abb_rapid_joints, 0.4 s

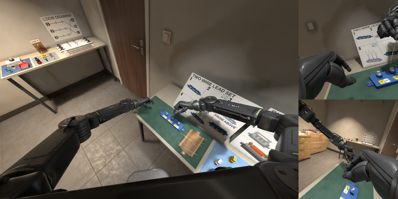R joints 51 66 -84 91 -23 40 110, 447 -213 149, -19 59 -78, 67 66 33, 0, tips 13 35 105, 14 46 106, 5 37 61, -8 33 54, -18 33 49. L joints 54 16 -90 54 -6 26 93, 562 -76 94, -7 -68 -73, -65 58 -48, 8, tips 13 -24 105, 13 -54 105, 5 -37 62, -8 -34 55, -18 -33 50. Torso joints 830. Base. Camera 130 -10 695, 63 -7 -77, -11 -99 0
T_ROB_R: MoveAbsJ [51.2,66.4,-84.0,91.2,-23.3,40.2,109.7], vmax, fine, tool0;
T_ROB_R: g_MoveTo 0.0;
T_ROB_R: Set_thumb [12.7,34.8,104.5];
T_ROB_R: Set_index [13.9,45.9,105.9];
T_ROB_R: Set_middle [5.5,36.7,60.9];
T_ROB_R: Set_ring [-8.3,33.4,54.5];
T_ROB_R: Set_little [-17.5,32.8,49.2];
T_ROB_L: MoveAbsJ [54.3,15.6,-89.5,53.8,-5.9,25.7,92.5], vmax, fine, tool0;
T_ROB_L: g_MoveTo 8.4;
T_ROB_L: Set_thumb [12.6,-24.2,104.8];
T_ROB_L: Set_index [12.9,-53.5,105.3];
T_ROB_L: Set_middle [5.2,-36.9,62.2];
T_ROB_L: Set_ring [-8.3,-34.2,55.4];
T_ROB_L: Set_little [-17.8,-33.0,50.0];
Set_torso [830.5];
Set_base [0.0,0.0,0.0];

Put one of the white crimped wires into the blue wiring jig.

T_ROB_R: MoveAbsJ [58.3,58.8,-89.9,81.2,-25.1,37.4,130.7], vmax, fine, tool0;
T_ROB_R: Set_thumb [13.2,37.0,103.9];
T_ROB_R: Set_index [14.5,44.1,104.7];
T_ROB_R: Set_middle [5.5,36.7,60.8];
T_ROB_R: Set_ring [-8.2,33.6,55.1];
T_ROB_R: Set_little [-17.2,32.9,50.0];
T_ROB_L: MoveAbsJ [54.3,15.6,-89.5,53.9,-5.9,25.7,92.5], vmax, fine, tool0;
T_ROB_L: g_MoveTo 8.6;
T_ROB_L: Set_thumb [13.3,-24.4,104.9];
T_ROB_L: Set_index [12.7,-53.9,105.3];
T_ROB_L: Set_middle [5.0,-36.4,61.3];
T_ROB_L: Set_little [-17.7,-33.1,49.6];
Set_base [0.1,0.0,0.0];
